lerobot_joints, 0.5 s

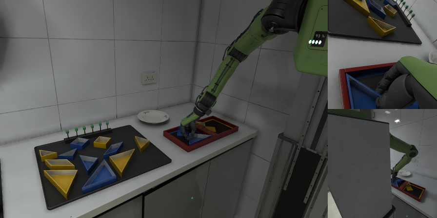R joints -54 51 97 -28 86, 148 -462 34, -12 12 -99, 75 -64 -17, 0, tips 14 39 124, 23 53 125, 6 53 125, -10 43 55. Torso joints 880. Base. Camera 791 243 550, -52 -77 -36, -84 54 6
{"j1.pos": -54.1, "j2.pos": 50.9, "j3.pos": 96.6, "j4.pos": -28.1, "j5.pos": 86.2, "grip.pos": 0, "thumb_x.pos": 14.1, "thumb_y.pos": 39.1, "thumb_z.pos": 123.6, "index_x.pos": 22.7, "index_y.pos": 52.7, "index_z.pos": 124.8, "middle_x.pos": 6.5, "middle_y.pos": 52.8, "middle_z.pos": 124.6, "ring_x.pos": -10.0, "ring_y.pos": 42.9, "ring_z.pos": 55.4, "t1.pos": 879.6, "forward.pos": 0.0, "left.pos": 0.0, "turn_left.pos": 0.0}

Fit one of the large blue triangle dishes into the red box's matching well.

{"j1.pos": -53.9, "j2.pos": 50.6, "j3.pos": 96.5, "j4.pos": -28.1, "j5.pos": 85.9, "grip.pos": 6, "thumb_x.pos": 14.0, "thumb_y.pos": 35.0, "thumb_z.pos": 123.8, "index_x.pos": 23.1, "index_y.pos": 56.6, "index_z.pos": 124.9, "middle_x.pos": 6.2, "middle_y.pos": 56.7, "middle_z.pos": 124.7, "ring_x.pos": -10.0, "ring_y.pos": 42.5, "ring_z.pos": 55.8, "t1.pos": 879.5, "forward.pos": 0.0, "left.pos": 0.0, "turn_left.pos": 0.0}
